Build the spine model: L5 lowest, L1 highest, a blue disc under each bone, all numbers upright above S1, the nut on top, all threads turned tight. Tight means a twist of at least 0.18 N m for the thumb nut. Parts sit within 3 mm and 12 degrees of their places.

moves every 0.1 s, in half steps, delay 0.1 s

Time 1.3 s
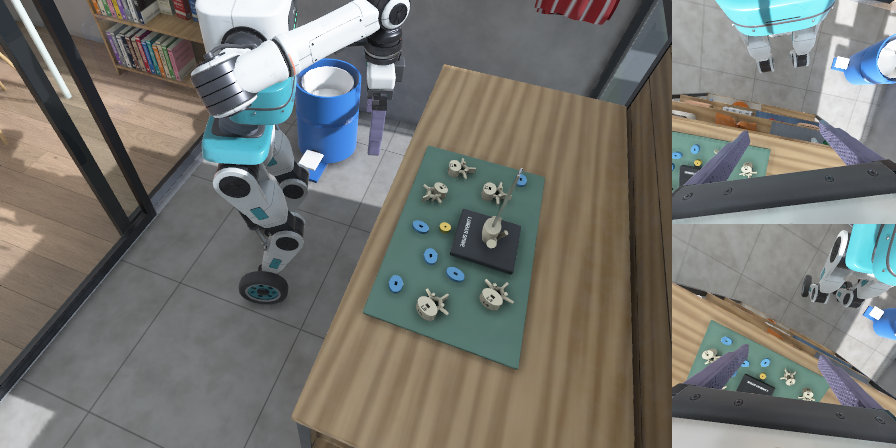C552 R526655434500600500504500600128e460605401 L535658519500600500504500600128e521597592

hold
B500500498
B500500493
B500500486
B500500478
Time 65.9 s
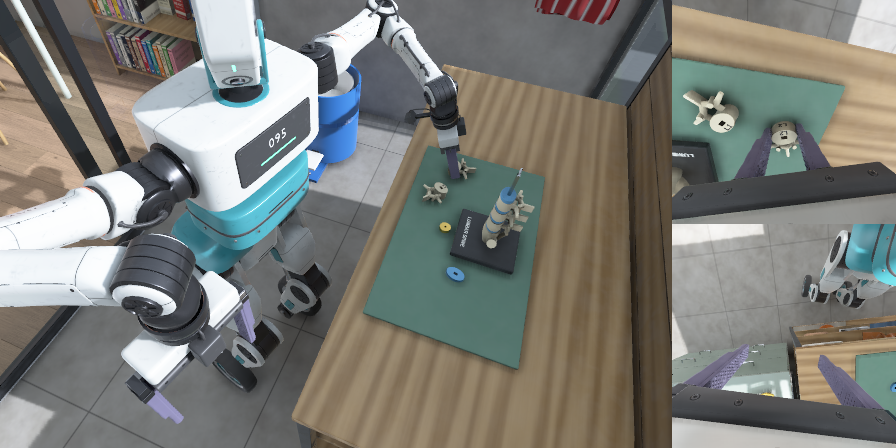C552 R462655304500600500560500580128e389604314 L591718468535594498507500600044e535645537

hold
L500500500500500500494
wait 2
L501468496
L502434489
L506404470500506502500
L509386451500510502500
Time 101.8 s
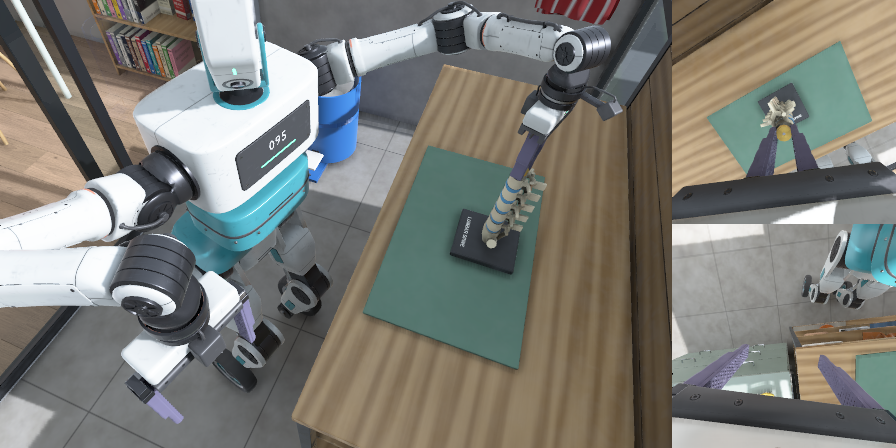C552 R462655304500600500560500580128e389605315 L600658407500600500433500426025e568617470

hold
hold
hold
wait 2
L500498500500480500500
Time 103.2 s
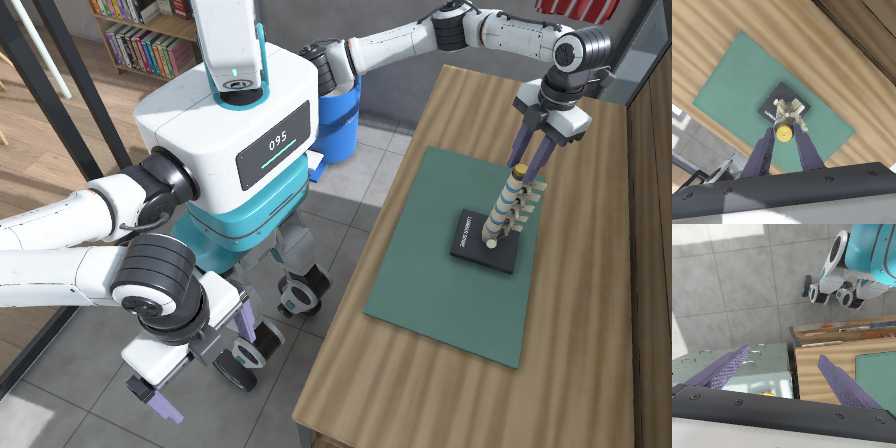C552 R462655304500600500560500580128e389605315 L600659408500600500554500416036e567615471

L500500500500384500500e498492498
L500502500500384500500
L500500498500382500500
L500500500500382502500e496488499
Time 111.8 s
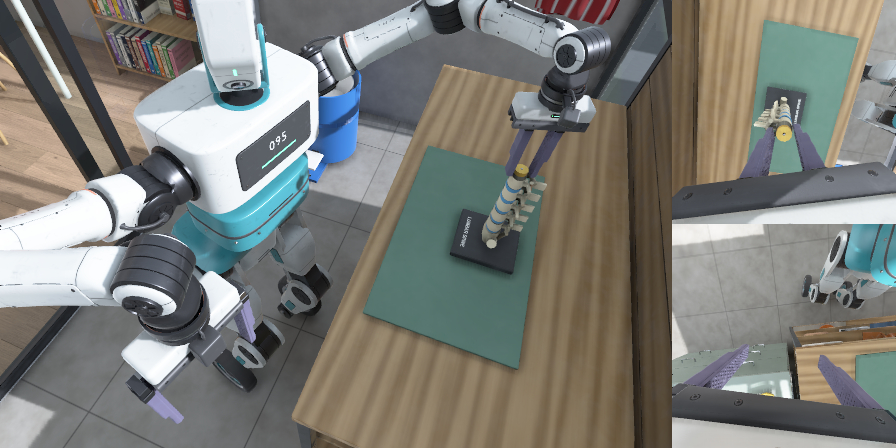C552 R462655304500600500560500580128e389605315 L600659407500600500400500502036e562605471

hold
L500500500500504500500
L500500500500540500500
L500500500500586500500e503506503
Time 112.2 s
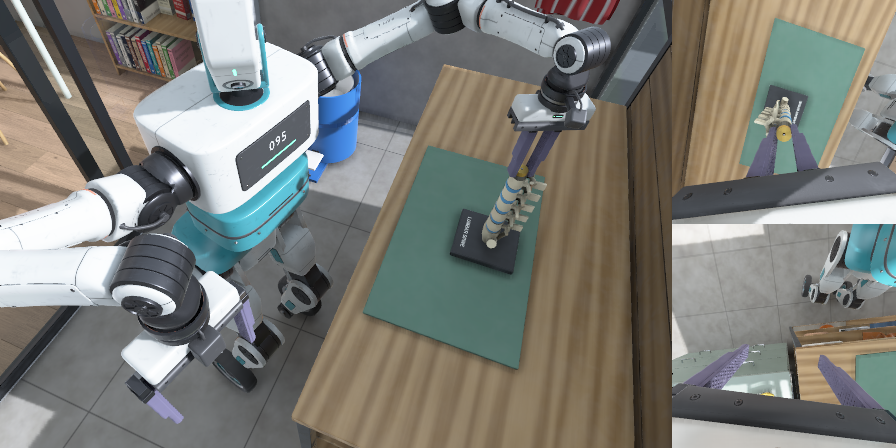C552 R462655304500600500560500580128e389605315 L600659407500600500400500495025e562605471

L500500500500612500500
L500500500500616500500
L500500500500618500500e506510499
L500500500500618500500
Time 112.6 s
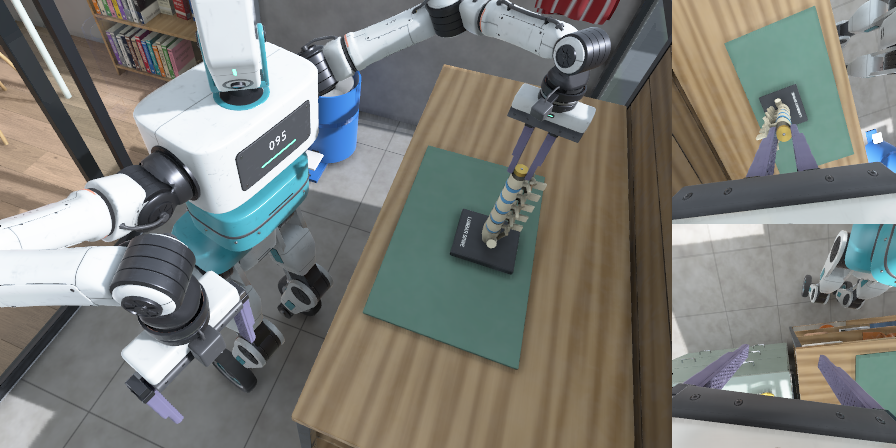C552 R462655304500600500560500580128e389605315 L600659407500600500423500564025e564607471

L500500500500618500500
L500500500500616500500e504510501
L500500500500616500500
L500500500500618500500
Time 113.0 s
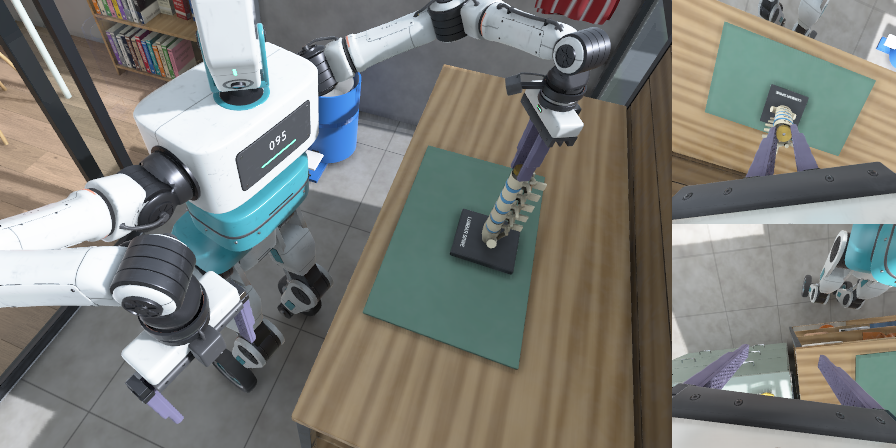C552 R462655304500600500560500580128e389605315 L600659407500600500500500600025e565610471

L500500500500618500500e504508499
L500500500500618500500
L500500500500618500500e502506500
L500500500500618500500
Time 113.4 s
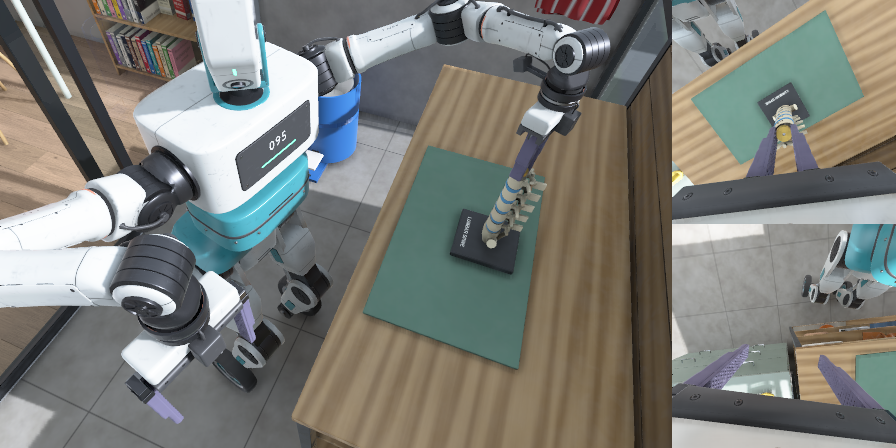C552 R462655304500600500560500580128e389605315 L600659407500600500577500563025e566612471

L500500500500616500500
L500500500500616500500e503506497
L500500500500618500500
L500500500500618500500
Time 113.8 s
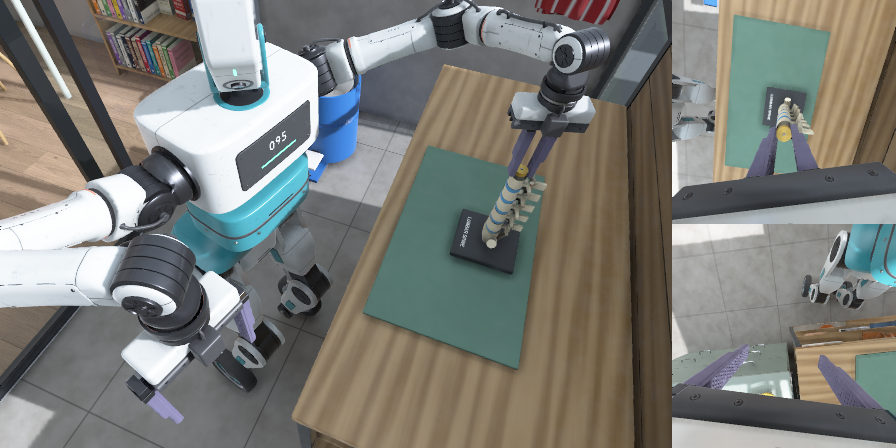C552 R462655304500600500560500580128e389605315 L600659407500600500598500481025e567614471

L500500500500618500500e503504497
L500500500500618500500
L500500500500618500500
L500502500500618500500e502504500
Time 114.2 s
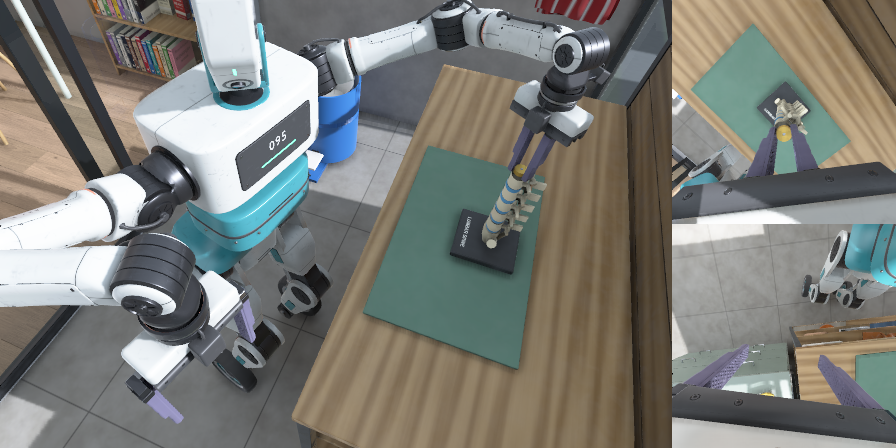C552 R462655304500600500560500580128e389605315 L600659407500600500548500412025e567615471

L500502500500618500500
L500502500500616500500
L500502500500598500500
L500502500500572500500e500500500
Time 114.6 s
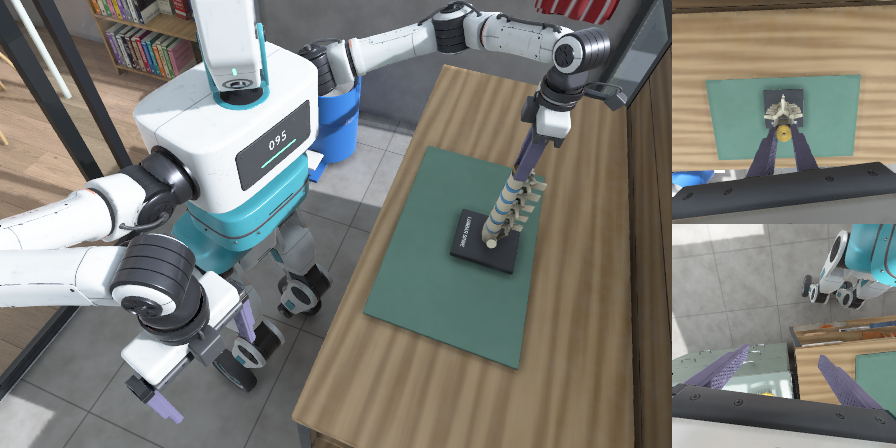C552 R462655304500600500560500580128e389605315 L600659407500600500463500407025e568617470

L500500500500542500500
hold
hold
L500500500500500500511
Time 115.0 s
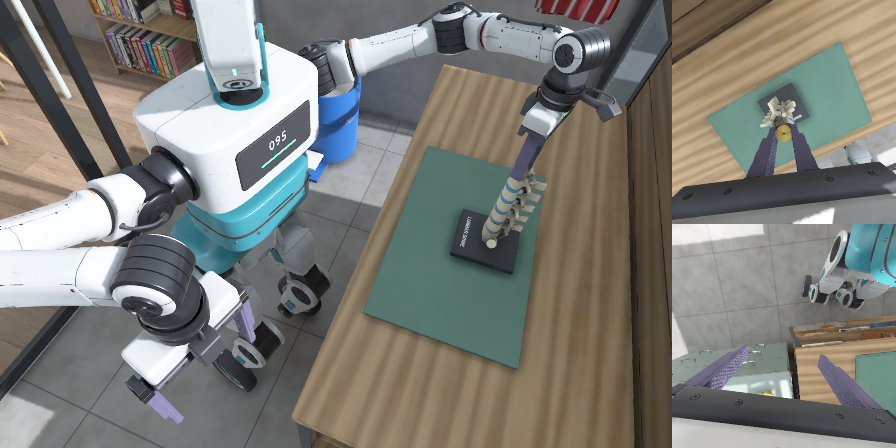C552 R462655304500600500560500580128e389605315 L600659407500600500433500426025e568617470

hold
hold
hold
L500500500500496500500
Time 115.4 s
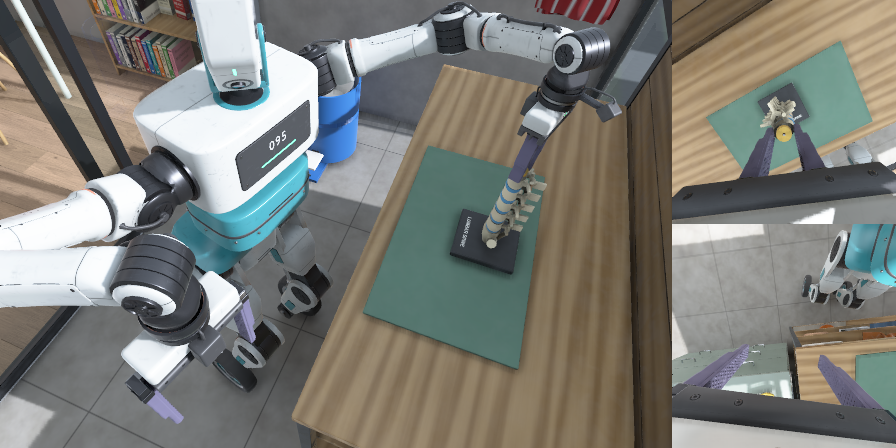C552 R462655304500600500560500580128e389605315 L600659407500600500433500426036e568617470

L500500500500462500500
L500500500500420500500
L500502500500398500500e498492500
L500502500500392500500
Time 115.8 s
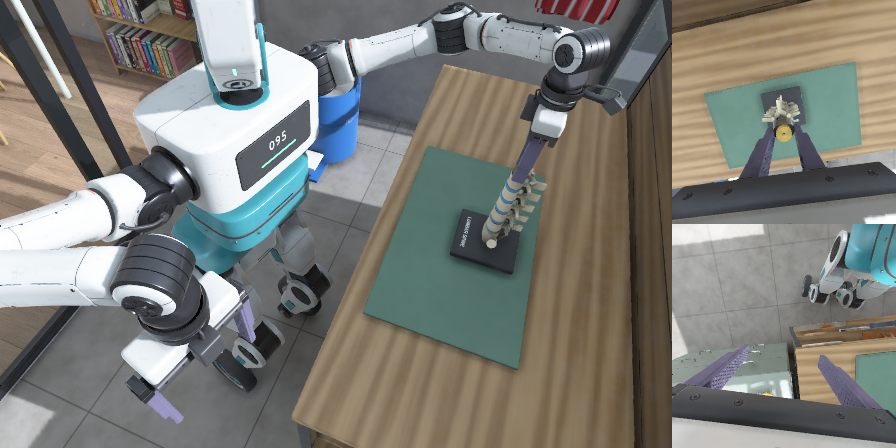C552 R462655304500600500560500580128e389605315 L600659407500600500467500406036e568617470

L500498500500390500500
L500498500500390500500e498492500
L500500500500392500500
L500500500500392500500
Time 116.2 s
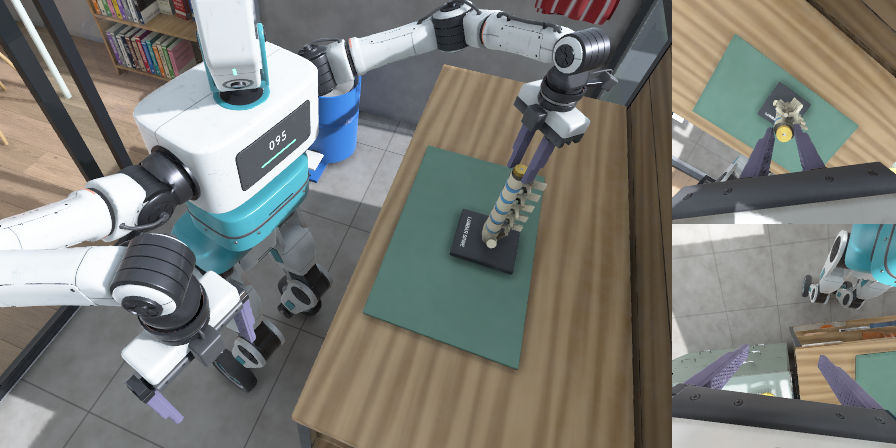C552 R462655304500600500560500580128e389605315 L600659407500600500546500411036e567616471

L500500500500390500500e496492501
L500500500502390500500
L500500500500390500500
L500500500500392500500e496490501
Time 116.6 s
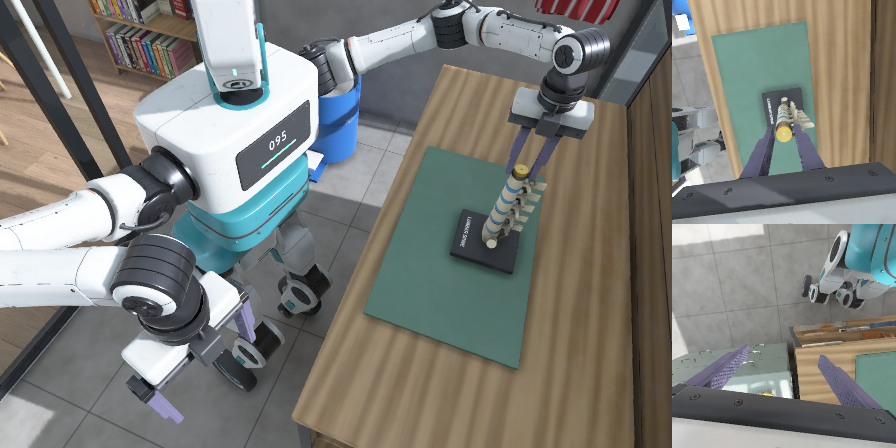C552 R462655304500600500560500580128e389605315 L600659407500600500596500473036e567614471

L500500500500392500500
L500500500500390500500
L500500500500390500500e496490501
L500500500500390500500
